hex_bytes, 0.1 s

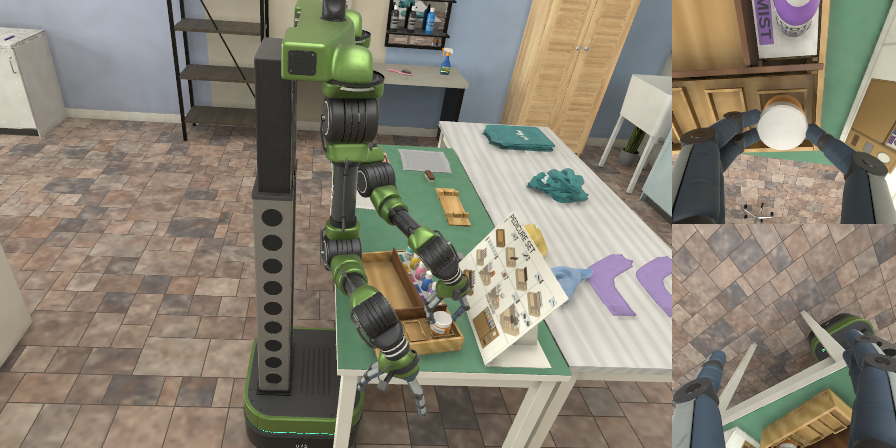R 192 929 690, 0 100 0, -89 0 46, 126, tips 0 -75 146, 12 74 147, -12 74 147. L 374 959 986, -3 100 -1, 100 3 6, 46, tips 0 31 144, 12 -32 146, -12 -32 146. Base. Camera 1866, 4 56 83, 100 -7 0

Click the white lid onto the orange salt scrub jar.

8008008008008008000008008008008008008008008008007FC8047E4800800800C0C800800800800800800800800800800800800
